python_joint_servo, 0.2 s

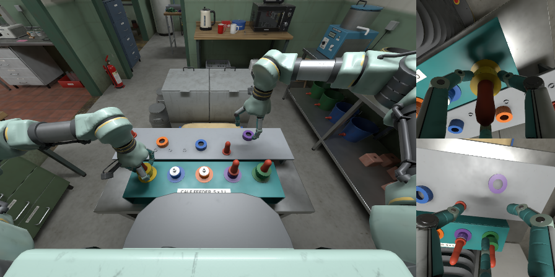R joints 105 35 -108 99 -107 95 -35, 510 -175 204, -1 0 -100, -40 -92 0, 88, tips 0 -52 146, 45 26 147, -45 26 147. L joints 83 58 -91 135 -131 107 136, 351 246 133, 0 0 -100, -4 100 0, 49, tips 0 33 146, 28 -17 146, -28 -16 146. Torso joints 369. Base. Head 0 50. Camera 102 1 619, 64 0 -77, 0 -100 0
right.servo_j([1.834, 0.608, -1.877, 1.721, -1.874, 1.663, -0.604])
right.gripper.move(0.088)
right.move_thumb(0.000, -0.052, 0.146)
right.move_index(0.045, 0.026, 0.147)
right.move_middle(-0.045, 0.026, 0.147)
left.servo_j([1.445, 1.011, -1.583, 2.360, -2.294, 1.861, 2.370])
left.gripper.move(0.049)
left.move_thumb(0.000, 0.033, 0.146)
left.move_index(0.028, -0.017, 0.146)
left.move_middle(-0.028, -0.016, 0.146)
torso.move(0.369)
base.move(0.000, 0.000, 0.000)
head.move(0.002, 0.873)

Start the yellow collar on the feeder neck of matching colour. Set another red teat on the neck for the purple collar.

right.servo_j([1.773, 0.570, -1.946, 1.513, -1.844, 1.569, -1.255])
right.move_index(0.045, 0.026, 0.146)
left.servo_j([1.526, 1.005, -1.692, 2.359, -2.256, 1.782, 1.827])
left.gripper.move(0.034)
left.move_thumb(0.000, 0.020, 0.142)
left.move_index(0.013, -0.008, 0.140)
left.move_middle(-0.013, -0.009, 0.141)
